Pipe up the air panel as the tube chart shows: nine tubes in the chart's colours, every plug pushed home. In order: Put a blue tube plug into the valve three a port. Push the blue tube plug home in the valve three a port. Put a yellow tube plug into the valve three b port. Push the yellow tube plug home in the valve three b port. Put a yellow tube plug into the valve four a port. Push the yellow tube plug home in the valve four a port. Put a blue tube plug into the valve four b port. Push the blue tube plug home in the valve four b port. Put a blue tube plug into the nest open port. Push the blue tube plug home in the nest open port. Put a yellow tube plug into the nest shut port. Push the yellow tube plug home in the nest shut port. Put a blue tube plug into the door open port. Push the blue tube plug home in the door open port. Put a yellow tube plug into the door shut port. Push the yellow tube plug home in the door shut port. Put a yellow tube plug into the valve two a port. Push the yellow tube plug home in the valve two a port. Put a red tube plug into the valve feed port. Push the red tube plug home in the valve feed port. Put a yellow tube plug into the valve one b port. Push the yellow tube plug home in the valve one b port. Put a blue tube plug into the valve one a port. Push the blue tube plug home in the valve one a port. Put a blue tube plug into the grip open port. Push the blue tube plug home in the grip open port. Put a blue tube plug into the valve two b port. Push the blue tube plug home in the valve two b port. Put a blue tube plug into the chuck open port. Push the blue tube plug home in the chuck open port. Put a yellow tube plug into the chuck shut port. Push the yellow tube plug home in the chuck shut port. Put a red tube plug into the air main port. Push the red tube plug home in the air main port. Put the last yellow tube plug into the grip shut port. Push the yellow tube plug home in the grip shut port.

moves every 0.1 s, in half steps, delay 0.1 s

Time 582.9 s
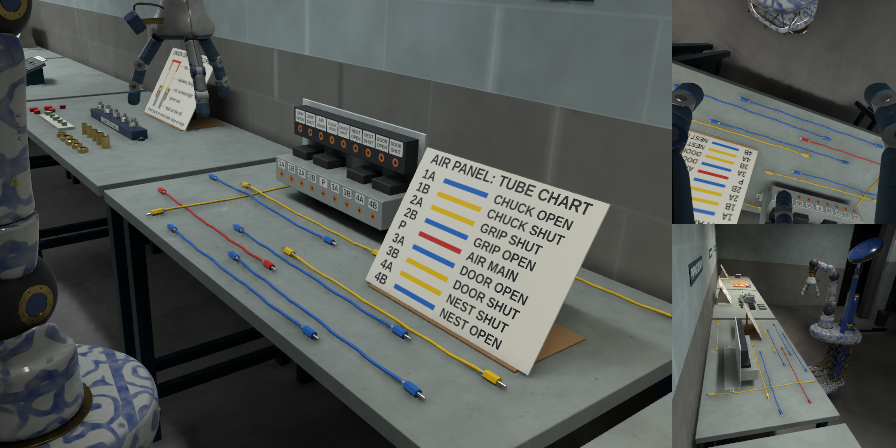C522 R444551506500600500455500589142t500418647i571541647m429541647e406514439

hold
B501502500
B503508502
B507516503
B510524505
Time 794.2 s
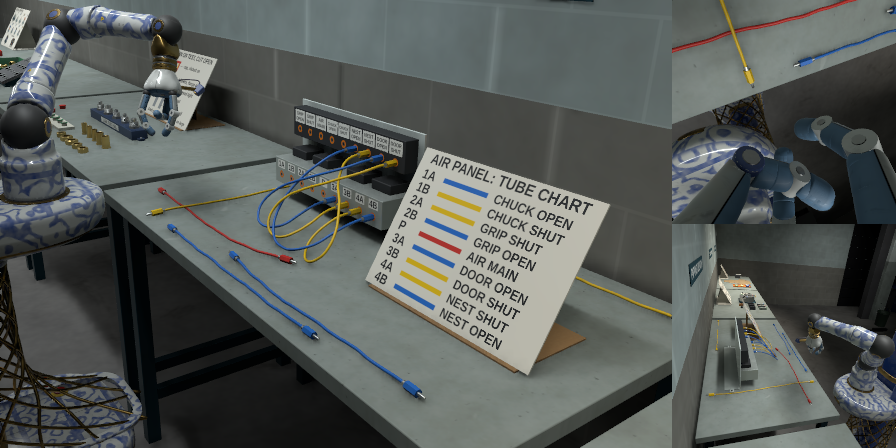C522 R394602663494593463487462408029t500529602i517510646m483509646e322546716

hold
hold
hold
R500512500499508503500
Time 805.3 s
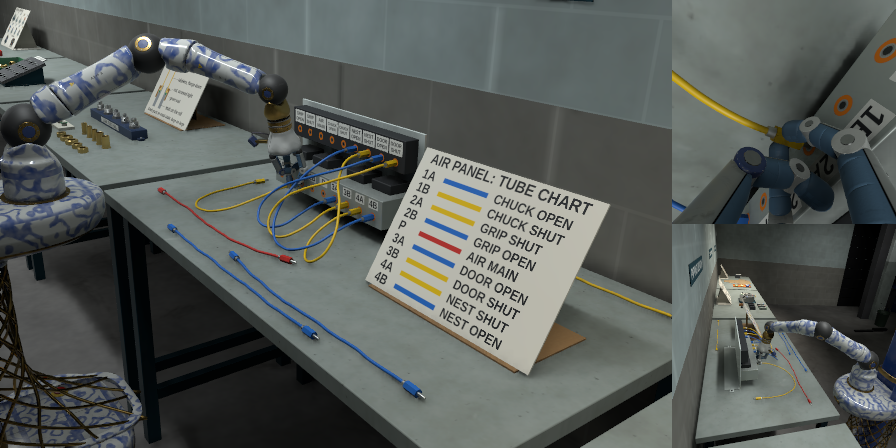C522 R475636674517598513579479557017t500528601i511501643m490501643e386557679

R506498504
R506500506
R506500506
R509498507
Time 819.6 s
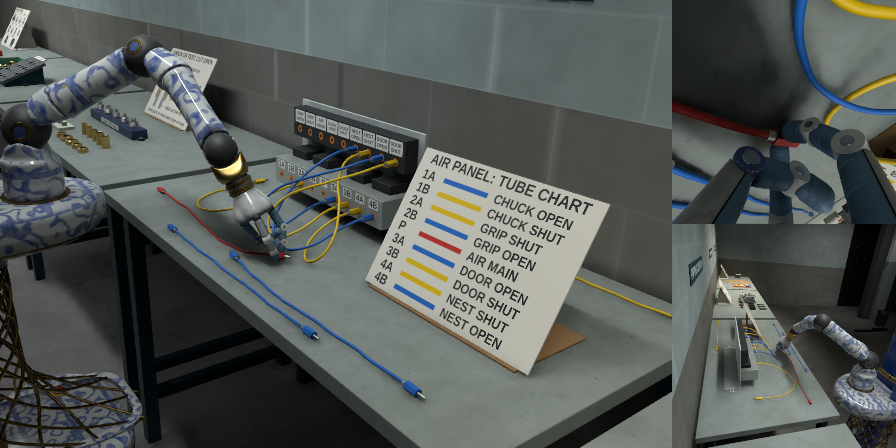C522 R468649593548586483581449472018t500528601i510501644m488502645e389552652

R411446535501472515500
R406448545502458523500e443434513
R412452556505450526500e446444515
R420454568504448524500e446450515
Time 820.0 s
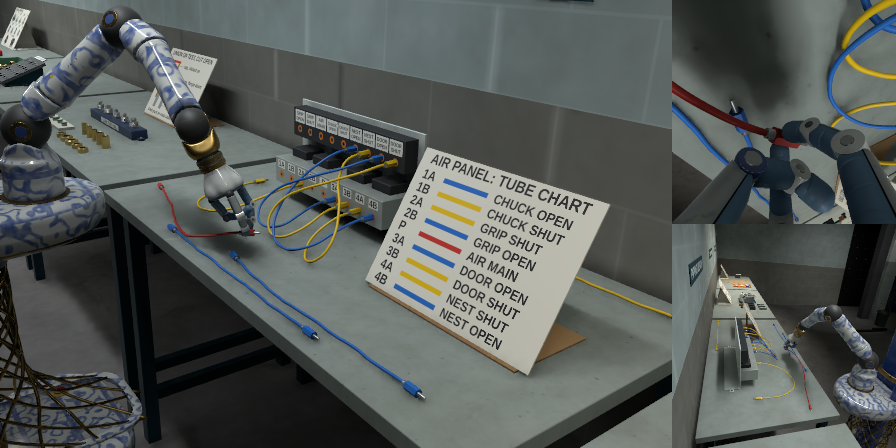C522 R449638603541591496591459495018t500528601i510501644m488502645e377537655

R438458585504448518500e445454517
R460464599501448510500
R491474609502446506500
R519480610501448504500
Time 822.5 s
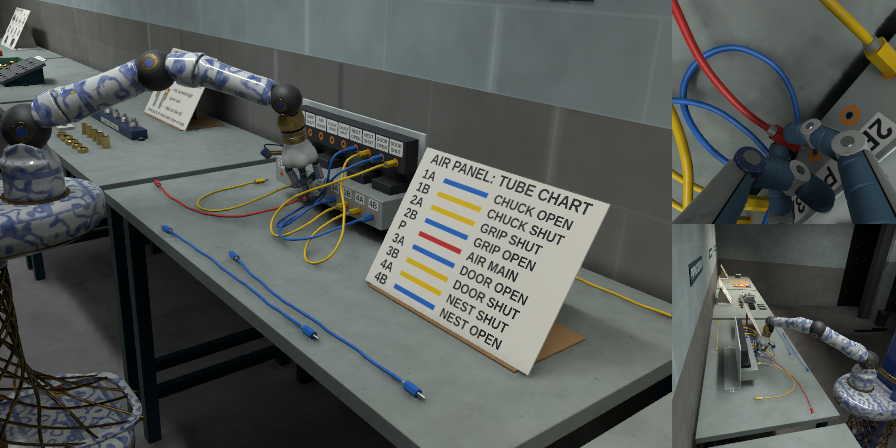C522 R487636653519597516575475561017t500528601i509503644m488501644e396567659

R508500506
R508500504
R506498504
hold
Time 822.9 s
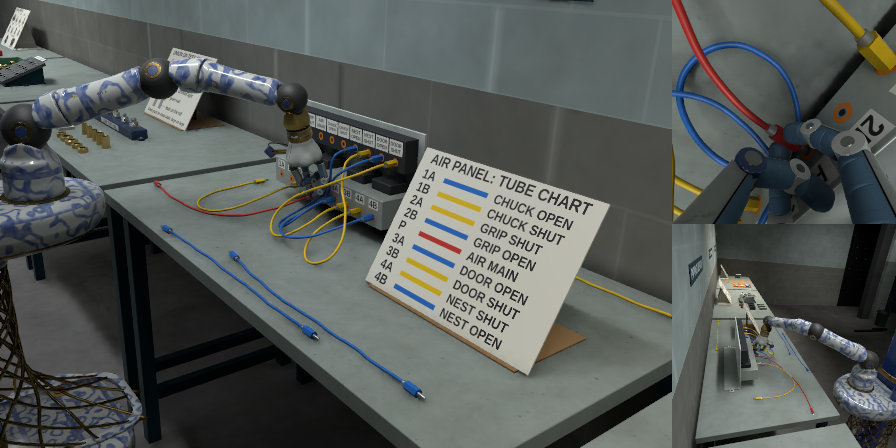C522 R488636653518597516574476562017t500528601i509503644m488501644e397569658

R501500502
hold
hold
hold
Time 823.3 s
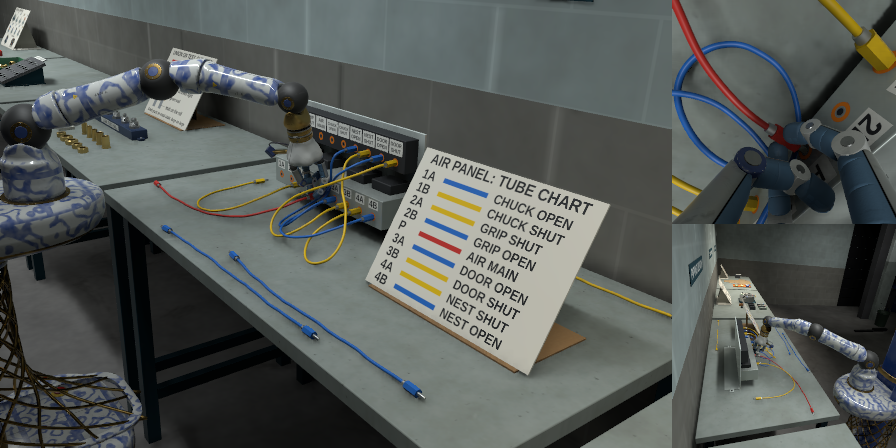C522 R489636654518597516574475562017t500528601i509503644m488500644e398570658

hold
hold
hold
hold
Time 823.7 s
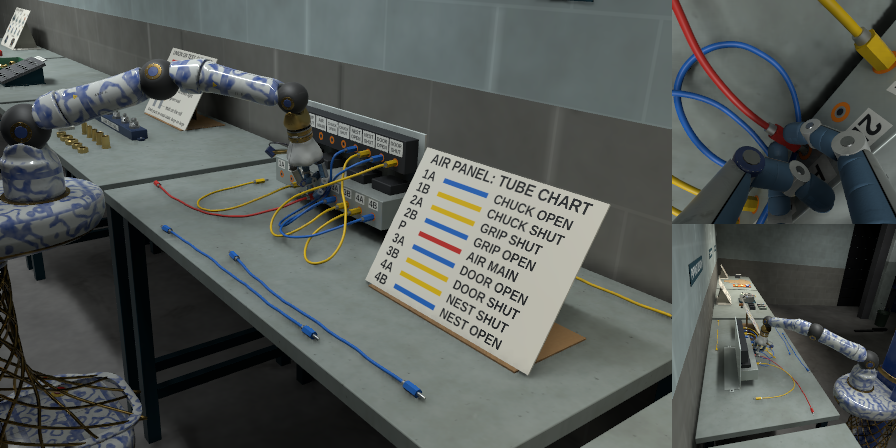C522 R489636654518597516574475562017t500528601i509503644m488500644e397570658

hold
hold
hold
R502498499
R504496499
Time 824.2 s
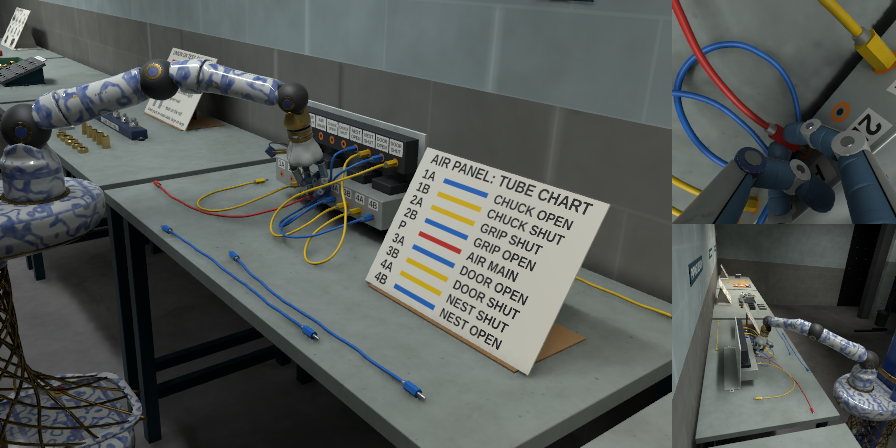C522 R489636654518597516574475562017t500528601i509503644m488500644e398570658

R504496499
R506496498
hold
R506496500
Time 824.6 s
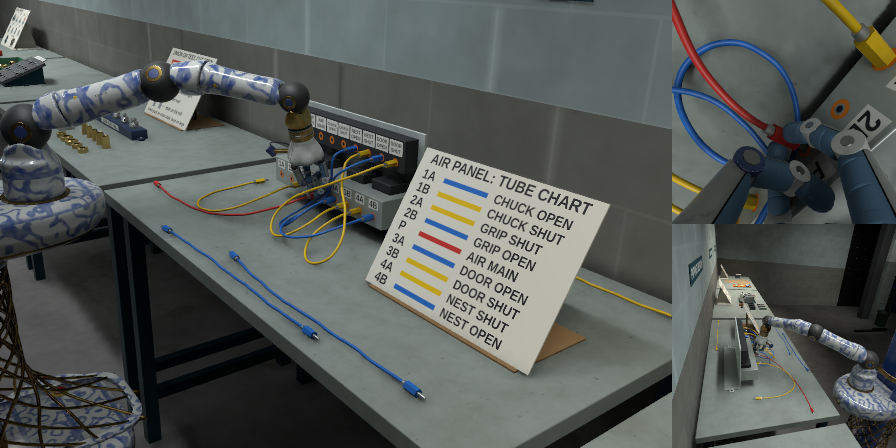C522 R489636654518597516574476562017t500528601i510502644m489500644e398571657

R507496502
R507498502
R508498504
R508498506
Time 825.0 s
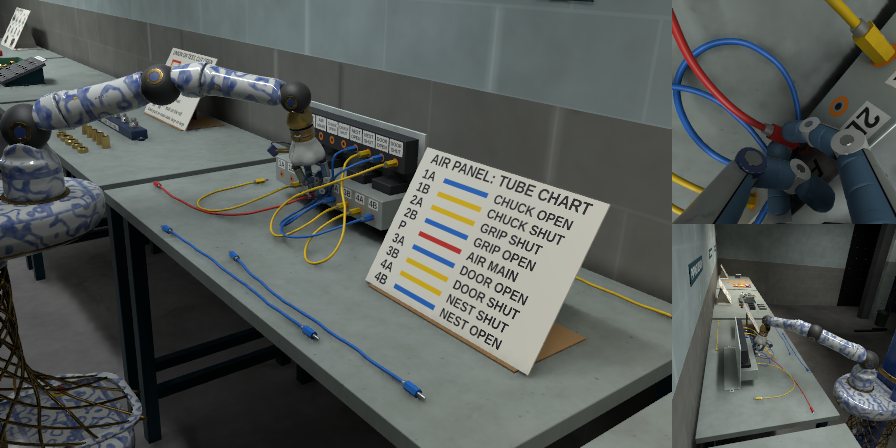C522 R490636654518597516574476562017t500528601i511500644m489499643e399573656

R509498507
R509498507503500497500
R505498502510502486500
R499500498517506475500
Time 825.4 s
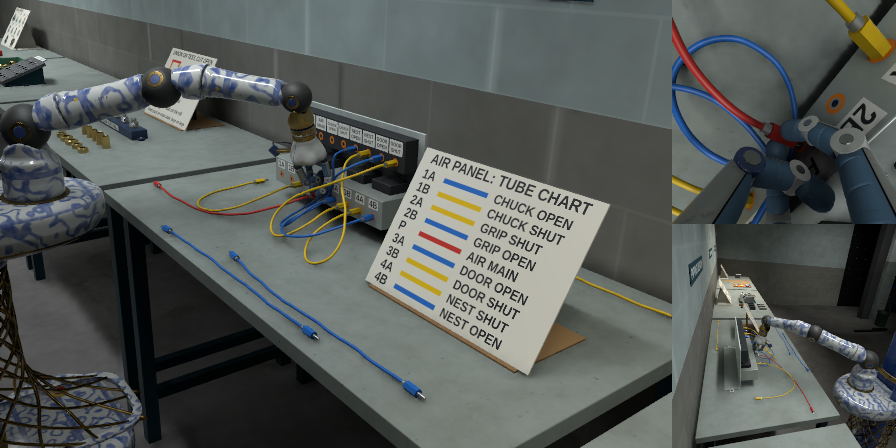C522 R491636654520596518574474561017t500528601i511499643m490497643e399574655

R494500496521510469500e463416521
R492500494523512469500
R494500496516508478500
hold
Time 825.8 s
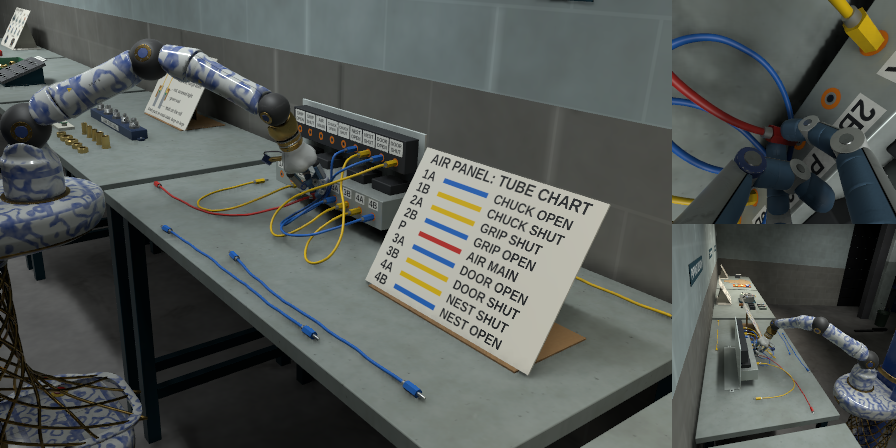C522 R491636655540587530570450551017t500528601i511500644m489499643e392558659

hold
hold
hold
Rt500500501i509505499m491505499
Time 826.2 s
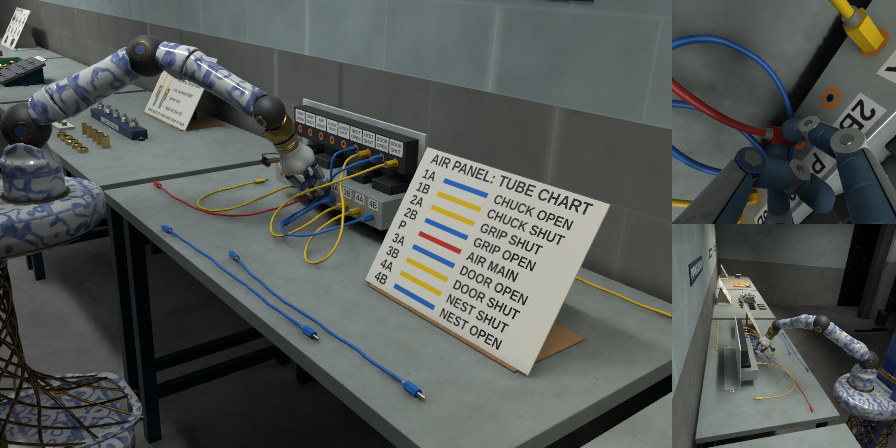C522 R491636655542586530570449550018t500528601i511500644m489499643e391556658

hold
Rt500500502i509505499m491505499
Rt500500501i509506501m491507502
Ri501505503m497506504
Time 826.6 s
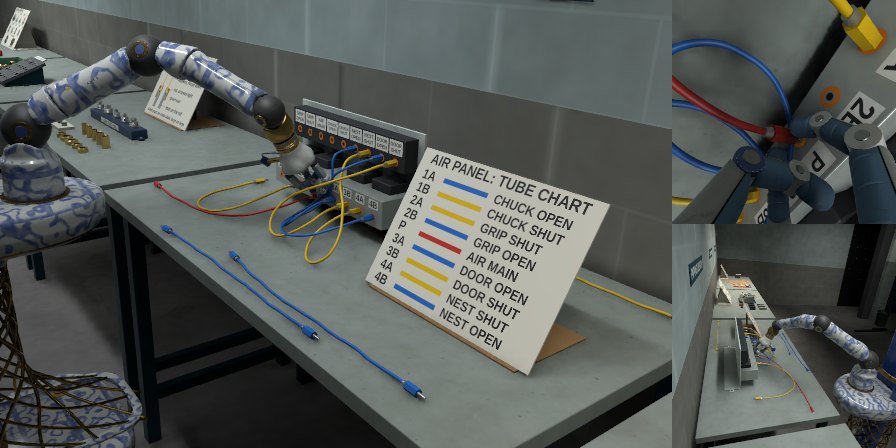C522 R491636654542586530570448550028t500528602i519504642m483502641e391556658

Ri498504503m500506504
Rt500500499i495502503m502504504
Rt500500498
hold
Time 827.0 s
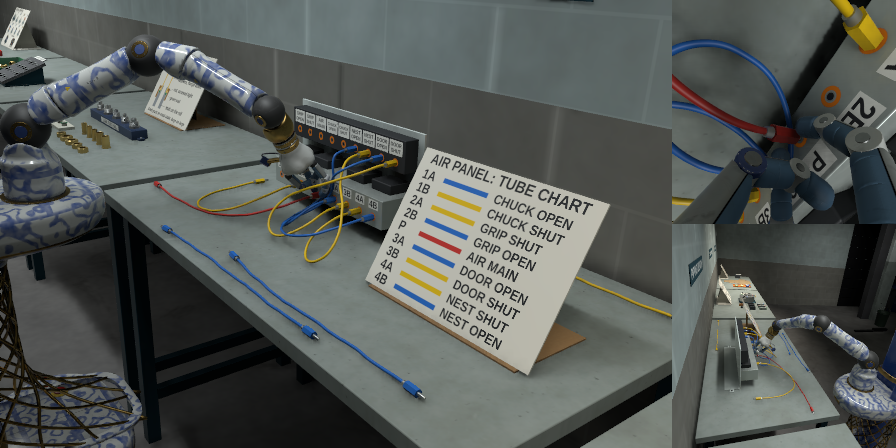C522 R491636654542586530570448550029t500528602i518510646m482507646e391556658

Rm501503501
Rt500500501
hold
R497500499
R489504493t500500501
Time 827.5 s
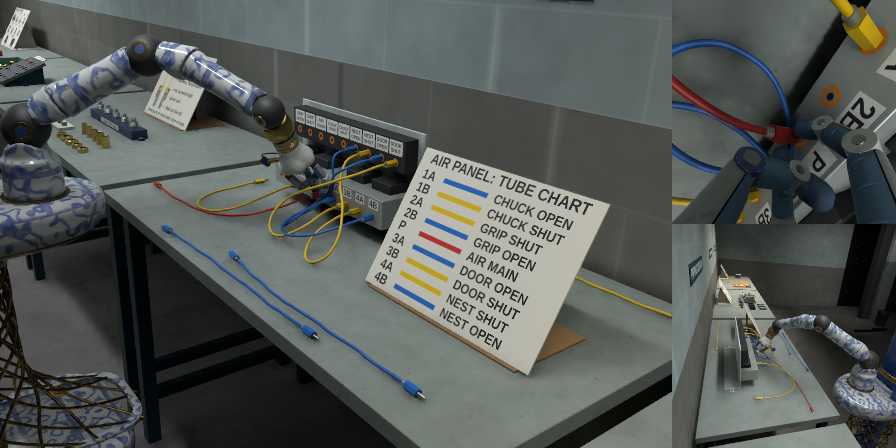C522 R491636654542586530570448550028t500528601i517509646m484507646e391556658

R480506490
R477506489
R480506490
hold
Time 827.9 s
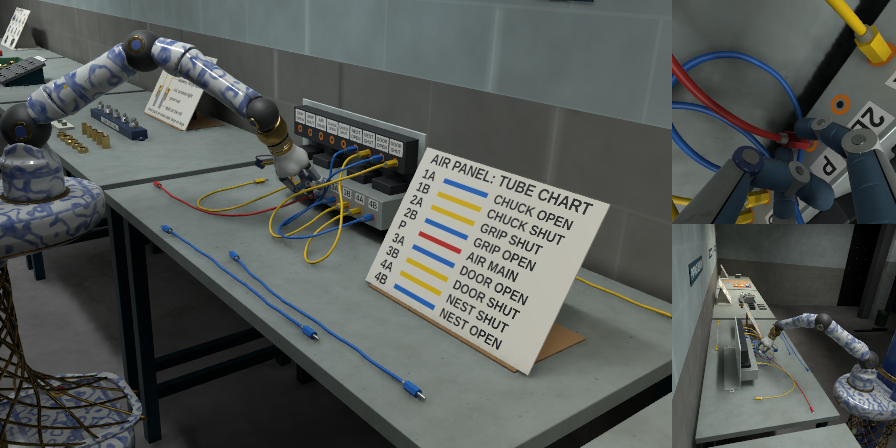C522 R487637652542585530569448550028t500528602i517509646m484509647e390553658

hold
R498500501
hold
hold
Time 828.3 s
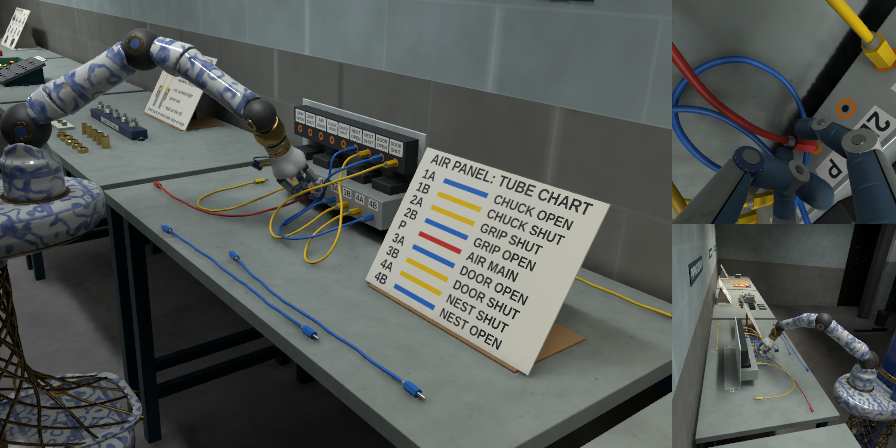C522 R486638652542586530570448550028t500528602i517509646m484510647e389552657

hold
hold
Ri492496500m508495500
Ri485492494m516491493
Ri484491493m517490491
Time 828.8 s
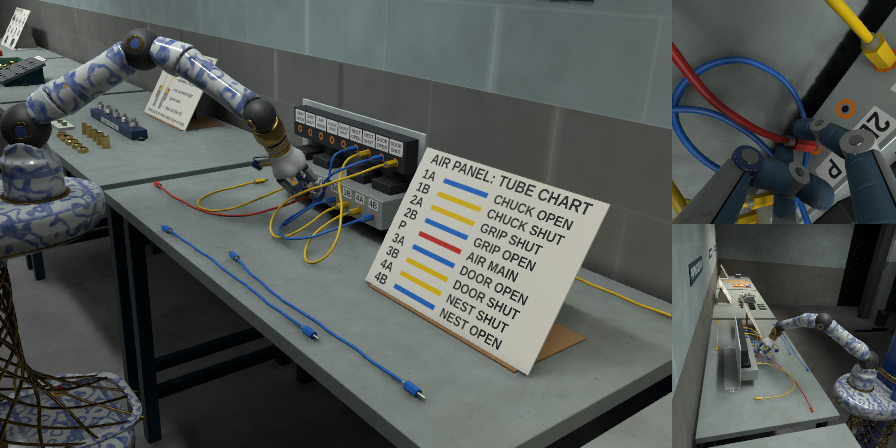C522 R486638652542586530570448550025t500528602i514508647m486508647e389552657

Ri482491488m518490488
R500500500i481492487m519493487
Ri481494488m520495487
Ri482495489m519496488
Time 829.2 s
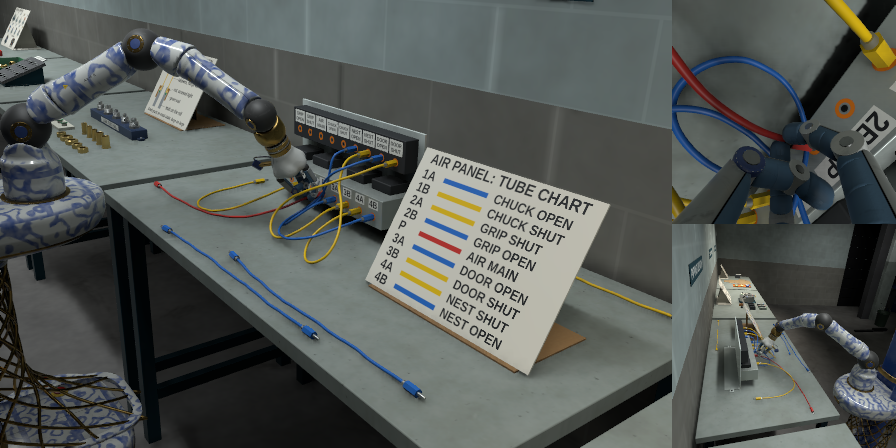C522 R486638652542586530570448550015t500528602i509502644m491501644e389552657

Rt500500499
Rt500500498
hold
hold
hold
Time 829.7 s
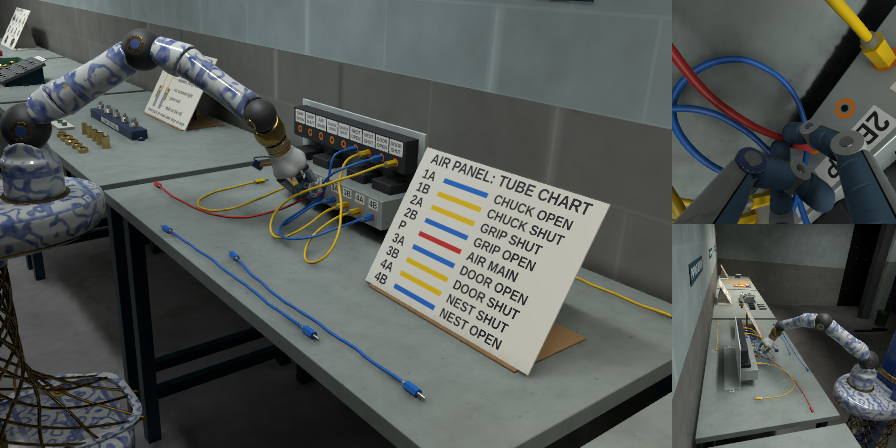C522 R486638652542586530570448550015t500528600i509502644m491501643e389552657

R505498502
R513496506
R518496509
R521498512t500500502
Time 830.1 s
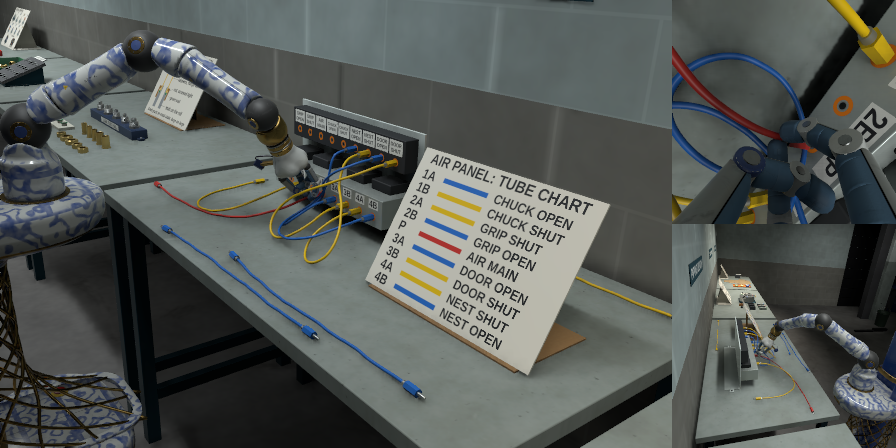C522 R487637652542586530570449550015t500528600i510498643m492497642e390553657

R522498514i481502491m517502491
R522498516t500499500i482505493m516506493
R522500516i483508494m515508495
R523500517t500500499i481506493m518506493
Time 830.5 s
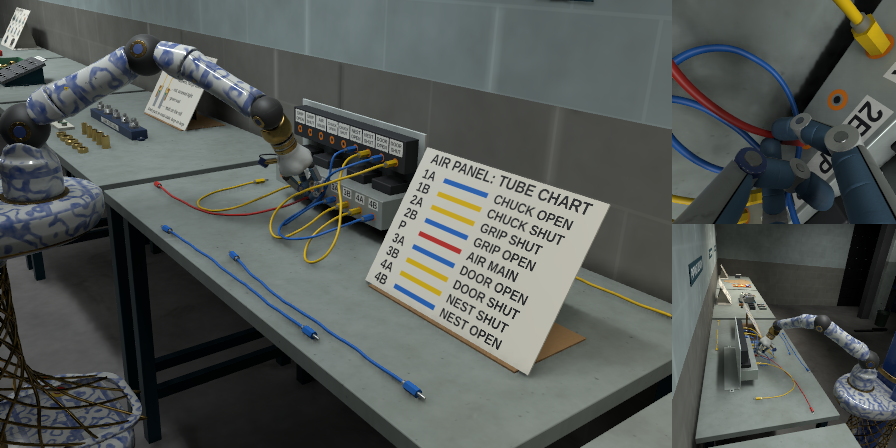C522 R490637653541586530570449550020t500528601i510490640m492490639e391556658

R520502516m518507493
hold
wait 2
R516502516
R517500518
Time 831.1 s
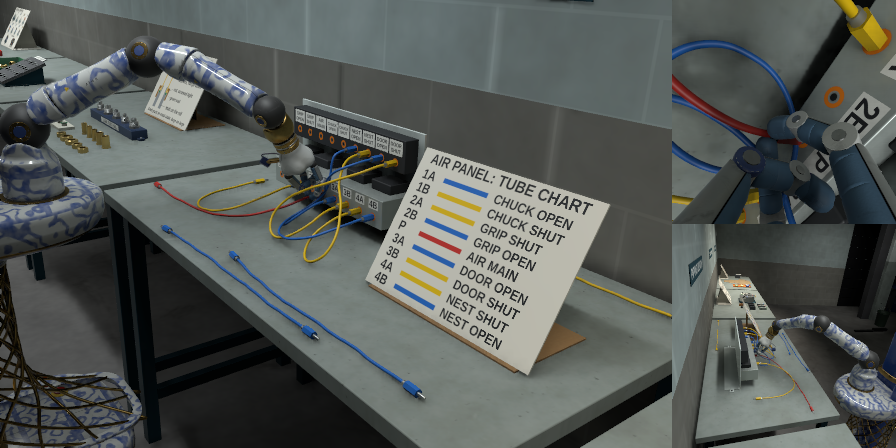C522 R490636654541586530570449550023t500528601i510488638m492487638e392557658

hold
R516502516
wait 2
R517502518
R517502519
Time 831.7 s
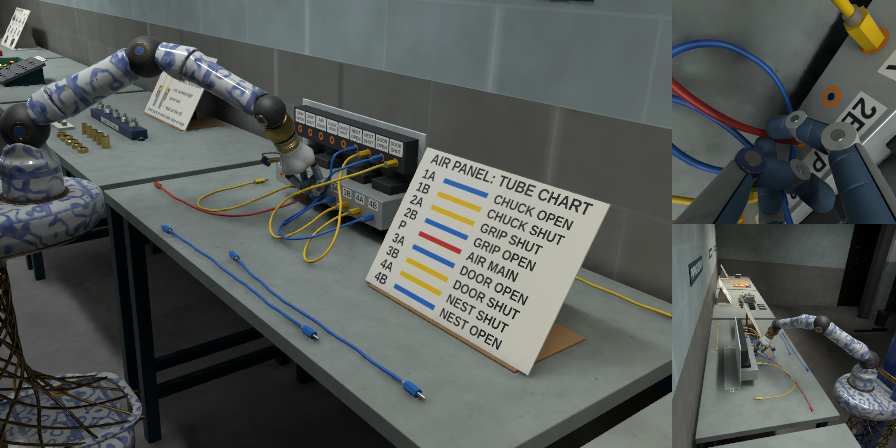C522 R491636654541586530570449550025t500528601i510486638m492486637e392557658

R517502519
hold
R517502518501498497500
hold
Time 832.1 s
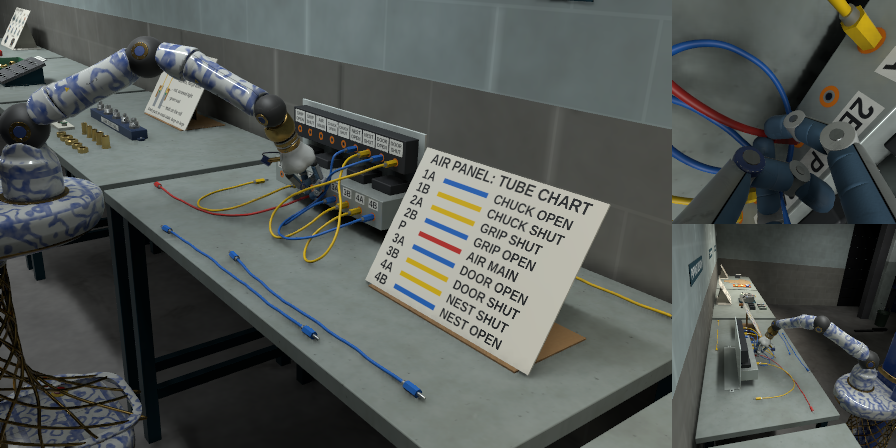C522 R491636655541586530570449550026t500528601i510485637m492485637e392557658

hold
R517502518
R517502518
R514502516
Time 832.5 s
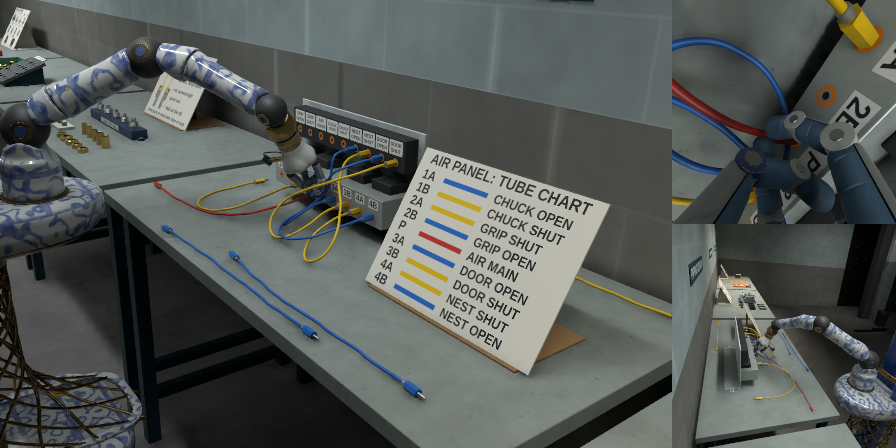C522 R491636655541586530570449550026t500528601i510486638m492485637e392557658

hold
hold
R499506503
R487510492
R483510489
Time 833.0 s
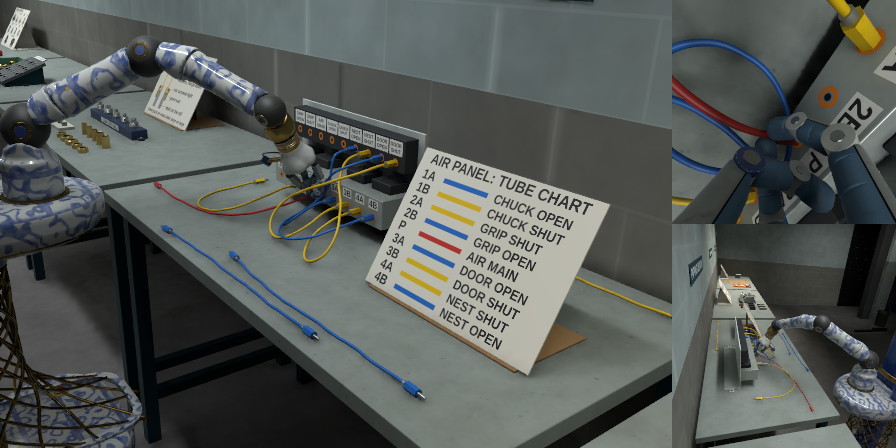C522 R490636654542586530569449550019t500528601i509492640m491491640e391555658

R489508491
R494506496
R497504499
hold
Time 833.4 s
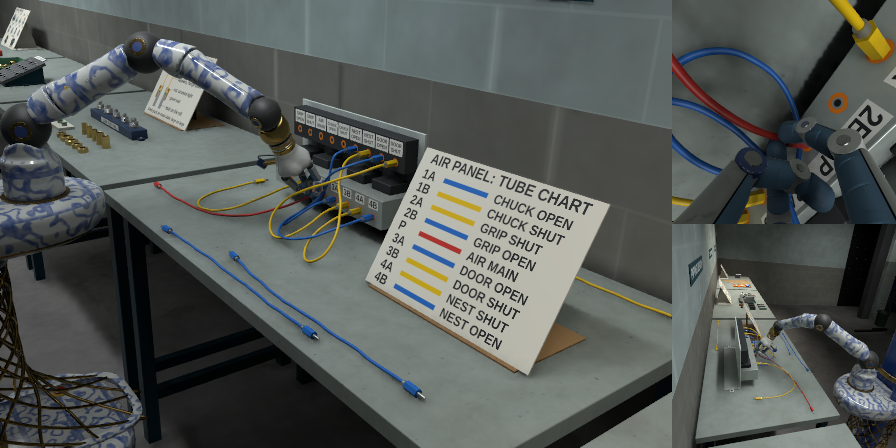C522 R488637653542586531569448550015t500528601i509498642m491498642e390554657

hold
hold
hold
hold
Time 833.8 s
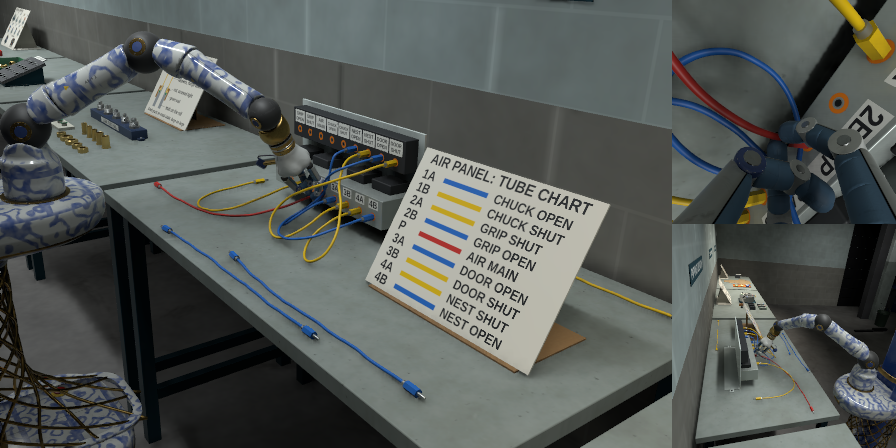C522 R488637653542586530569448550015t500528601i509499643m491498642e390554657

Rt500500502i509505500m491505500
Ri509505499m491505499
Ri509505499
Ri511506500m489506500
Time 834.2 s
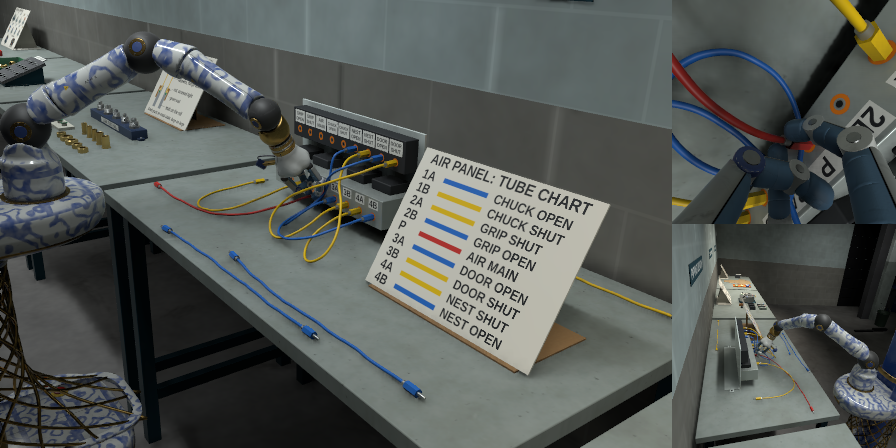C522 R488637653542586531569448550022t500528603i515502642m486501641e390554657

Rt500500498i504505503m495506503
Ri500504504m499506505
Ri496503504m503504504
Rm503503503
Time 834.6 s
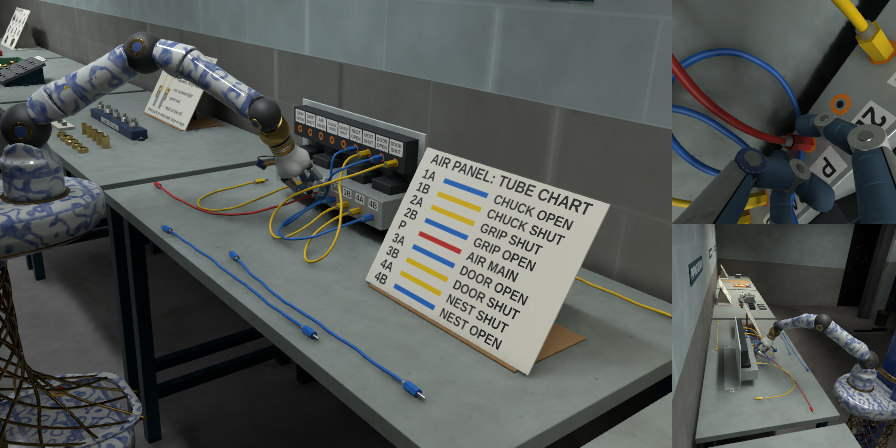C522 R488637653542586531569448550031t500528601i520508645m481507644e390554657

hold
Rt500500501
Rt500500502
hold
R500498500
R495486498
R487468494500502500500
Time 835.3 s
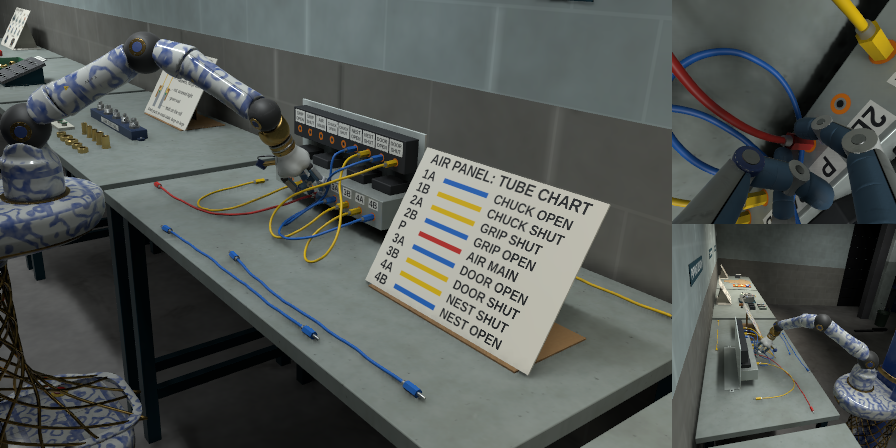C522 R488637653542586531569448550028t500528603i517509646m483509646e390553657

R470446493498506501500
R452430496499514503500e450440526
R432426505499524503500
R420428513499532503500
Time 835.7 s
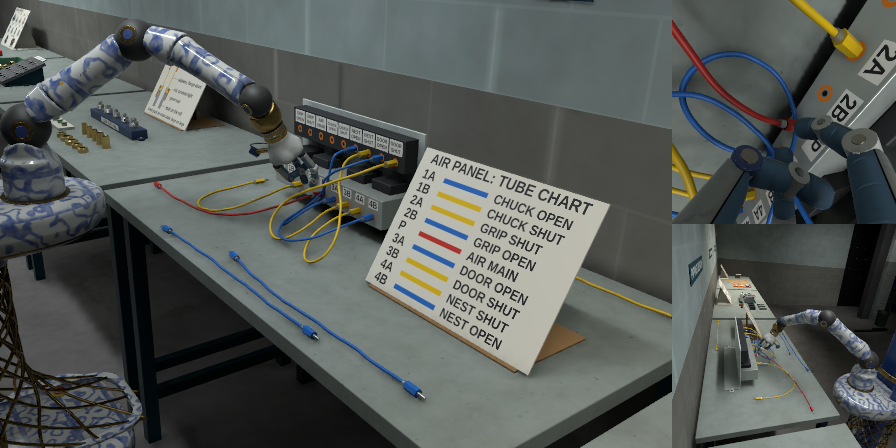C522 R482627652543586528572449547028t500528603i517509646m484509646e384545659

R417430516499534503500
R420436515499532503500
R440454510501524502500
R460470507501516502500
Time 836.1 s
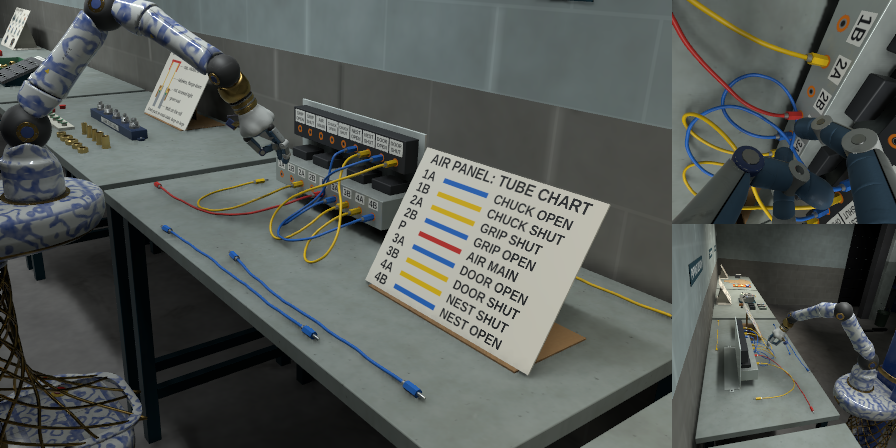C522 R466613654548586517581449530028t500528603i517509646m484509646e365529666

R482486504
R494496502499504503500
hold
hold
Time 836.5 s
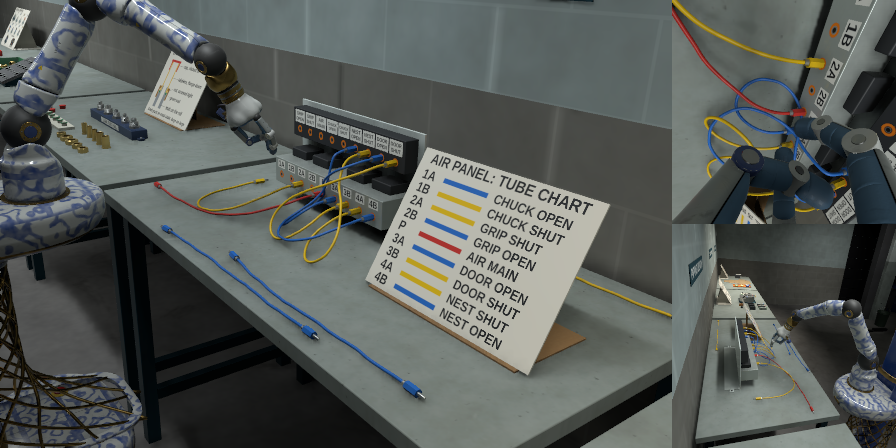C522 R461610655548586514583450523028t500528603i517509646m484509646e358526668

hold
R501500502500502500500
R498502501502506499500
R496506501504514501500e497496499
R496510501507522502500e496494495
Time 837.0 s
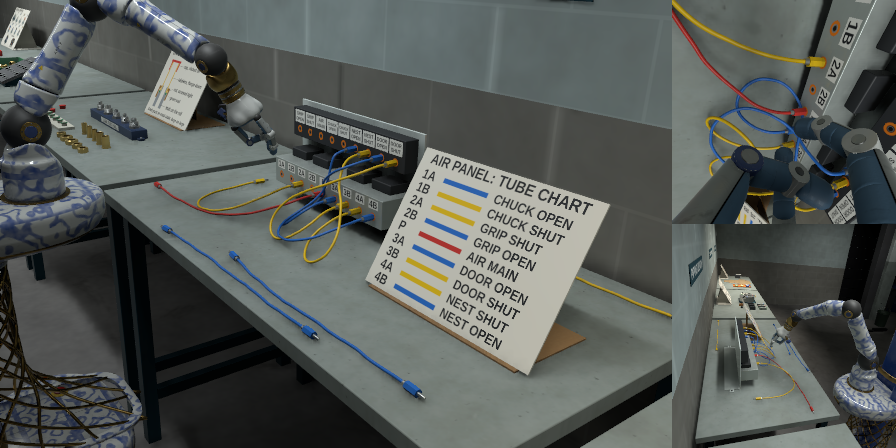C522 R461610655548587513584450521028t500528603i517509646m484509646e358526668

R497514503511530501500e493494492
R495516504512536498500e490494491
R494514508514540497500e487492492
R494512513517544494500e486490490
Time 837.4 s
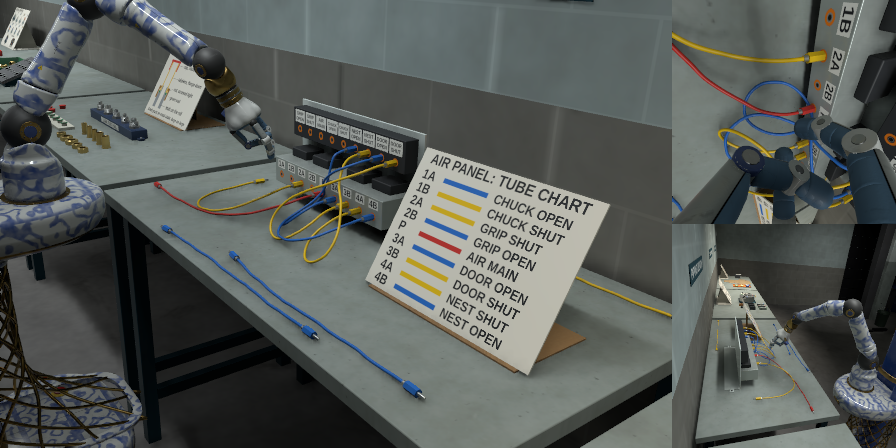C522 R460613655550586509586449501028t500528603i517509646m484509646e357525667

R496510518522548490500e483490489
R496506525525550487500e482488489
R497500535531548485500e481488488
R496494544536546481500e478488486
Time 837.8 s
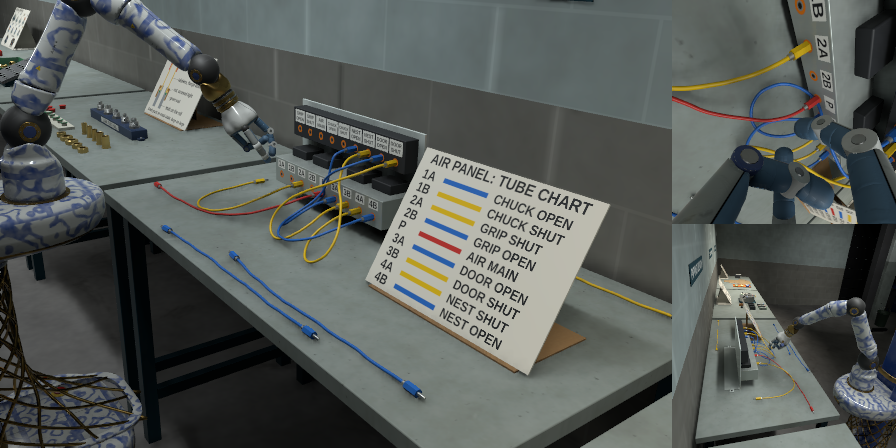C522 R459615660558581503575447460028t500528603i517509646m484509646e353522664

R497486552541544479500e476488487
R496480561545540478500e476488487
R492474568549536477500e476488487
R490468575553530477500e476488487
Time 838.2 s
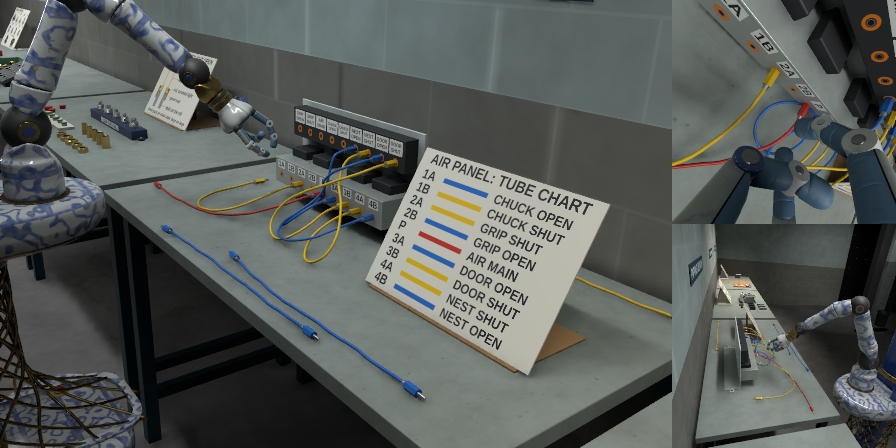C522 R459612669569572505554454429028t500528603i517509646m484509646e349520662

R485466579556524478500e476490487
R481464585559516482500e476490487
R476462583559512486500e479492488
R473462579556506489500e480492490
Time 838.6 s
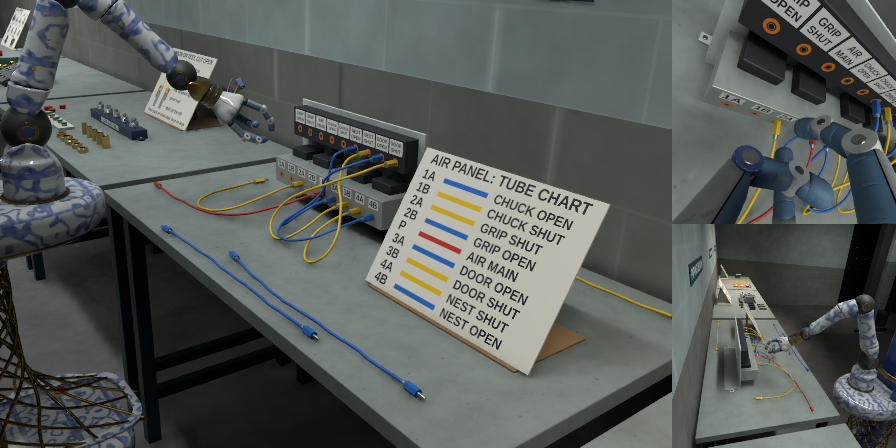C522 R456605685580557517533480408028t500528603i517509646m483509646e344518660

R470466572551504493500
R471470563545500495500
R474474553539498497500
R478480541531498498500
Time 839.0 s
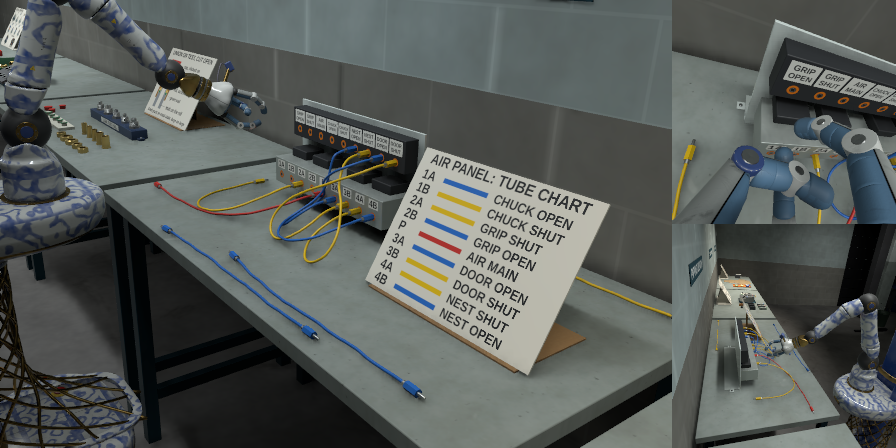C522 R449596702584542534530516406028t500528603i517509646m483509646e340517658

R483486529521498499500
R489492517511498501500
R498496505504498501500
R501500502
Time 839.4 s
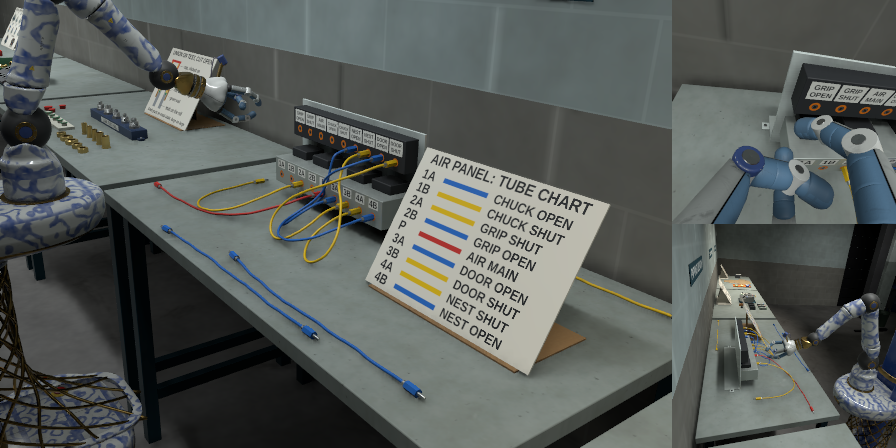C522 R446594708584538540530528409028t500528603i517509646m483509646e339516658

hold
hold
hold
B500497500
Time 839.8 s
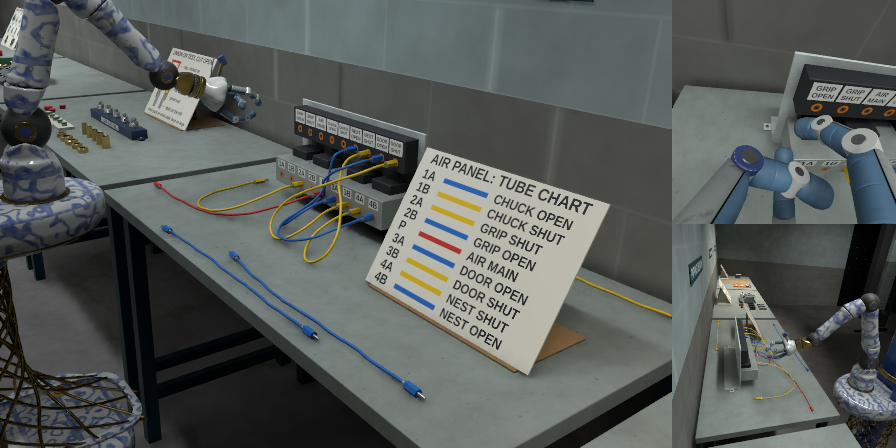C522 R446594708584537540531529409028t500528603i517509646m483509646e339516658

B500492500
B500486500
B500480500
B501475500
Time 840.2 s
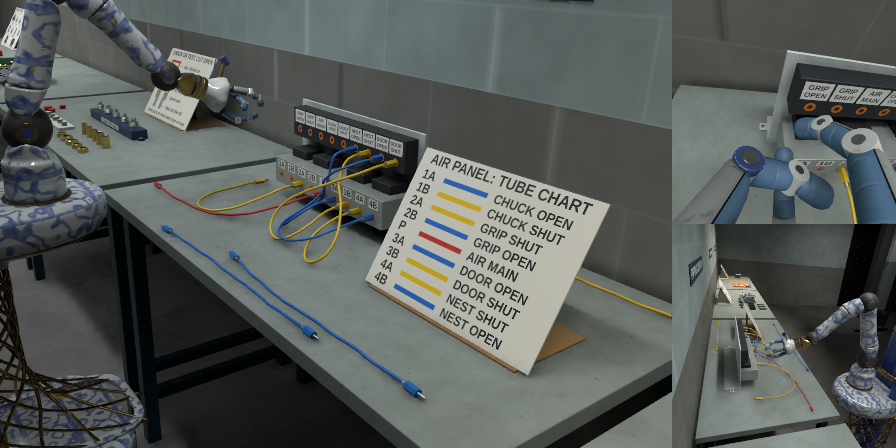C522 R449594705584537540531528409028t500528603i517509646m483509646e341516655

B501470501
B501465501
B501460500
B501455500
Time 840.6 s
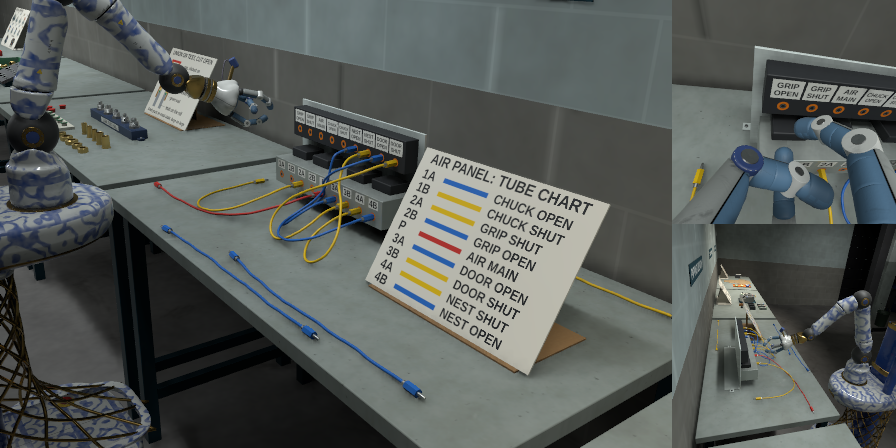C522 R457594695584537540531528409028t500528603i517509646m483509646e348516646

B501451500
B501448501
B501445501
B501442501
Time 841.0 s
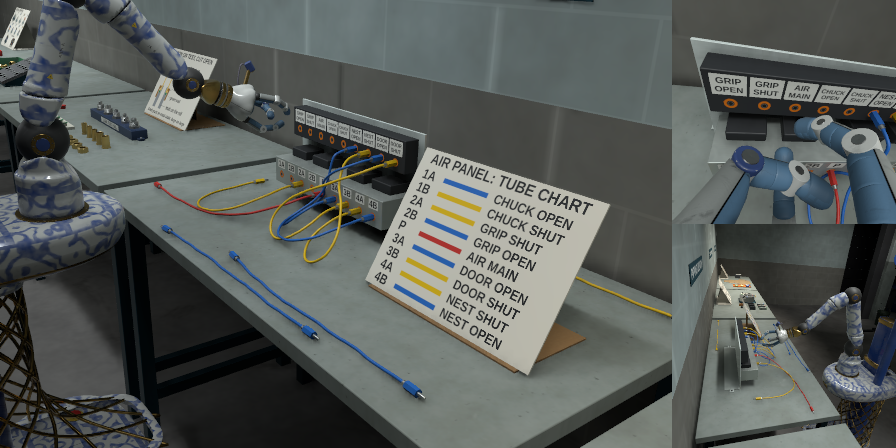C522 R469594678583537540531528409028t500528603i517509646m483509646e360516630

B501439500
B501438500
B501437500
B501436501
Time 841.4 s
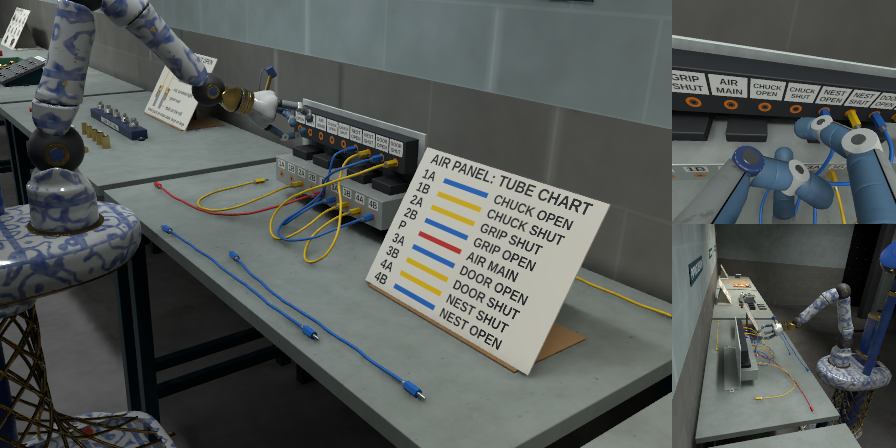C522 R484594658583537540531529409028t500528603i517509646m483509646e375516610

B501436501
B501437501
B502438500
B502439500
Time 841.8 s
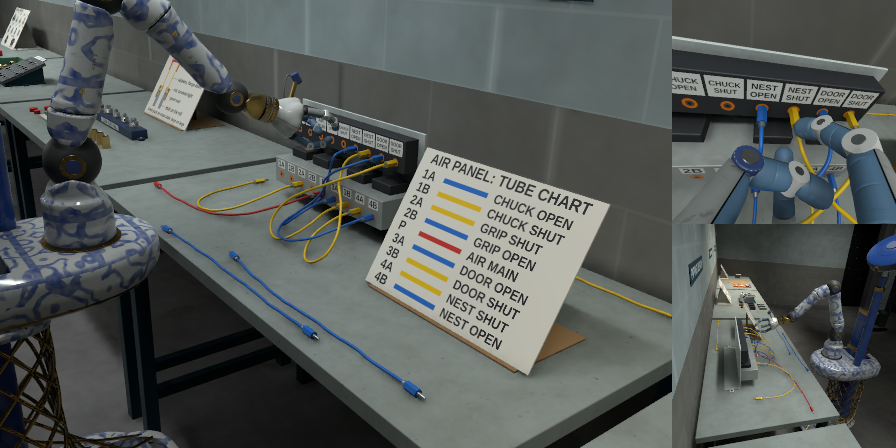C522 R502594635583537541531528409028t500528603i517509646m483509646e395516584

B501441501
B501444501
B501447500
B501451500
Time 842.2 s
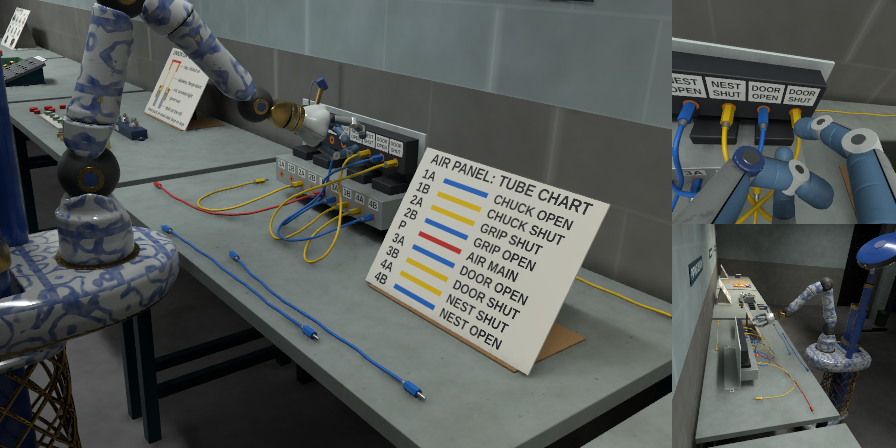C522 R514594618583537541532529410028t500528603i517509646m483509646e406516569

B501454501
R498498501 B501459501
B501463500
B500468500
